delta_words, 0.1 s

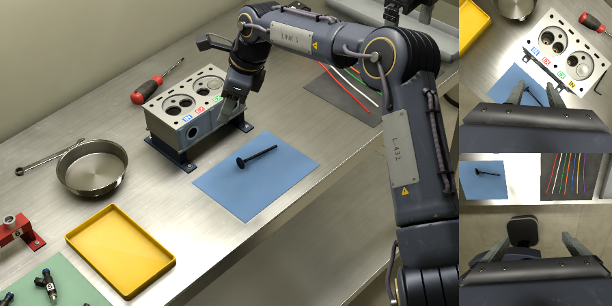R 279 753 1070, 0 100 0, 67 0 74, 110. L -65 908 1062, -35 93 6, 17 0 99, 46. Base. Camera 1050, -4 70 72, 100 6 0

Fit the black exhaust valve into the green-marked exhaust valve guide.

R right 0 L right 5 down 10 near 13 tipnear 1 ccw 12 tipright 10 B500500500
